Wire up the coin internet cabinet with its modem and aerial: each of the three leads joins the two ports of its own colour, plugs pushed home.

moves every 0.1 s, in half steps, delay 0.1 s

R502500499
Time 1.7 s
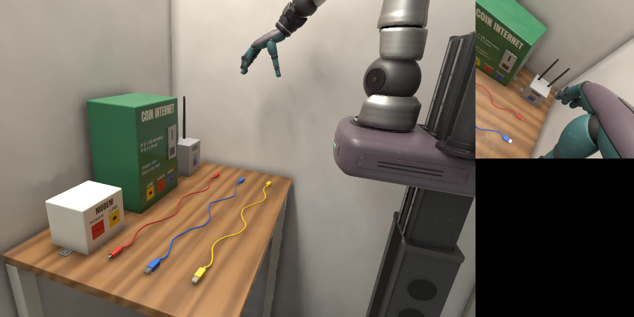C520 R516510496500600500405500532096t515488623i521606624m504606625r487607622l472604602e581419422

R502504499
R502518499e500518500
R503536501e500536500
R503556501e499552503
R503566501e498556504
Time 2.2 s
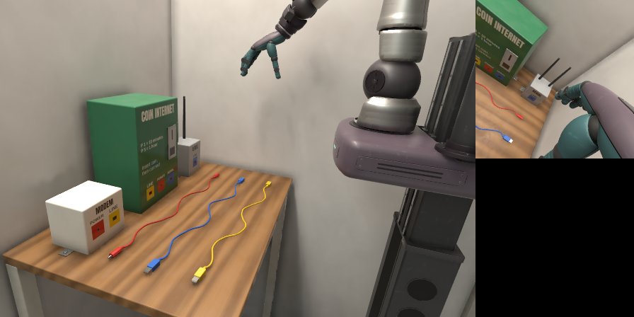C520 R516513496500600500405500532096t515488623i521606624m504606625r487607622l472604602e581421422

R502562499e498556504
R500558500e498554501
R500546500e501554497
R500532500e503546493
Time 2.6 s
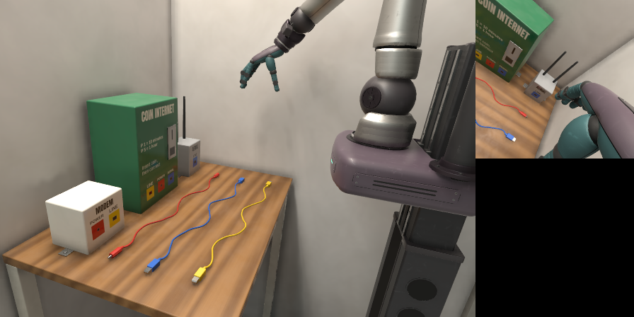C520 R516523496500600500405500532096t515488623i521606624m504606625r487607622l472604602e581430422

hold
R502504499
hold
hold
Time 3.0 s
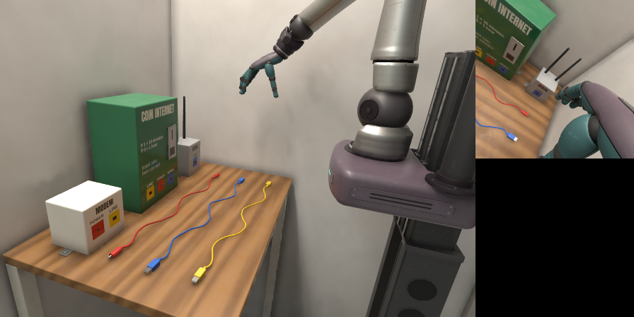C520 R516527496500600500405500532096t515488623i521606624m504606625r487607622l472604602e581436421

hold
Ri499500500m500490500r500497501
Ri497500500m500466493r500476499l501488505
Ri495500500m501445471r501442481l504457504
Ri495500500m502451457r502441455l507438480
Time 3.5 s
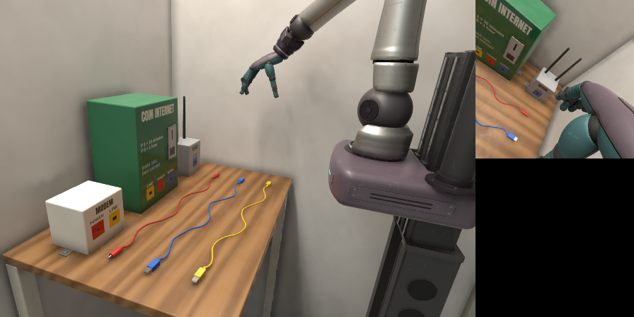C520 R516527496500600500405500532091t515488623i519606624m504582622r487590622l473596606e581435421

Rm501474462r503463450l506451456
Rr502489468l503479457
Rm501498493r501499489l500498479
Rm501500495l500500495
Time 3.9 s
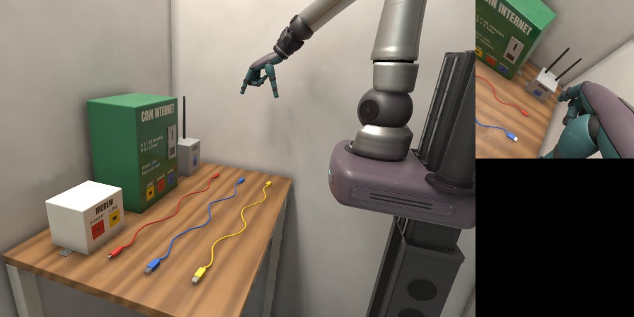C520 R516527496500600500405500532072t515488623i515605624m506544579r490539571l479538565e581435421

Rr500501496l500501496
Rm500500497
hold
hold
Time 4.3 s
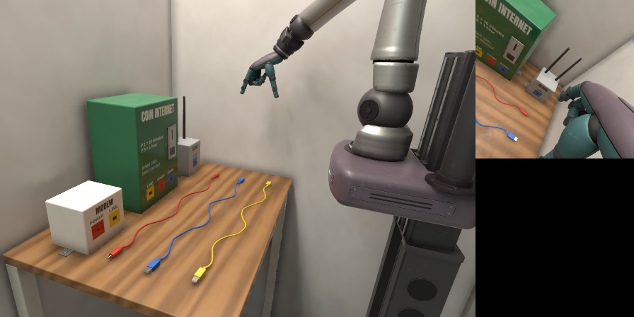C520 R516527496500600500405500532072t515488623i515605624m506543574r490540567l478539560e581435421

R485506493498502501500t500503501i500494501
R467514484497504502500t500512501i500483498
R438526470492506503500i500484497
R414536459491508504500t500511500i500485489
R397544449487510506500t500509496i501487485
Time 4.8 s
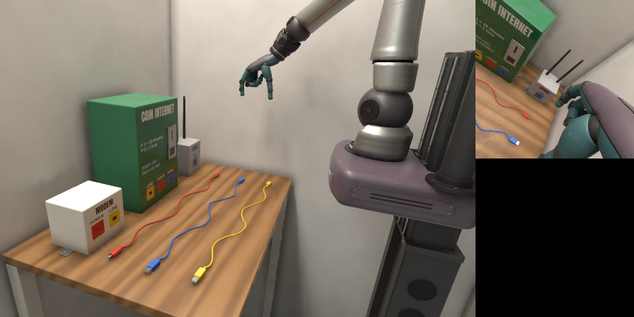C520 R512529494499600498406500533054t515498625i515589623m506543574r490540567l478539560e580436423

R389548445487510506500t500511489i501489487
R389552438487512506500t500512483i501490494
R390552432487512506500t500510486i501491499
R395552424487512506500t501511492i501493500
